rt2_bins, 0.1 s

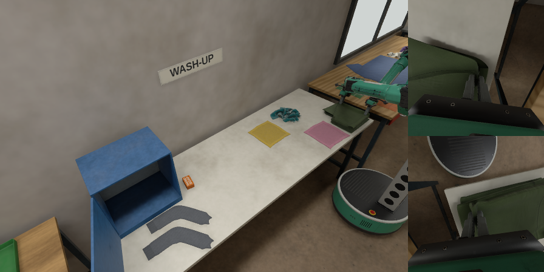R 362 -155 64, 0 27 -96, 1 96 27, 7. L 586 -164 63, 0 13 -99, -2 -99 -13, 8. Base. Camera -194 1830 1326, 64 -40 -65, -59 -80 -8

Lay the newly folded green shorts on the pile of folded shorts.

0 128 127 128 128 128 128 203 128 127 128 128 128 128 222 128 128 128
